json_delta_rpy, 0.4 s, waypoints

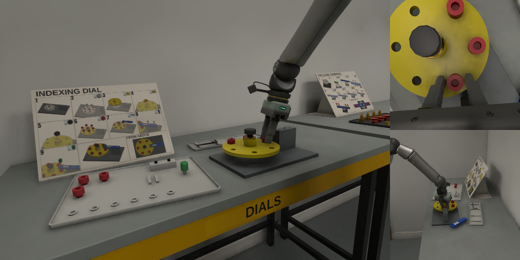R 81 -509 66, 24 -11 -96, -43 -90 0, 34. Camera 587 10 260, -42 -88 -22, -89 44 -6

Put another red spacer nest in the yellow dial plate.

{"arm": {"position": {"x": 2.1, "y": -0.8, "z": 27.7}}}
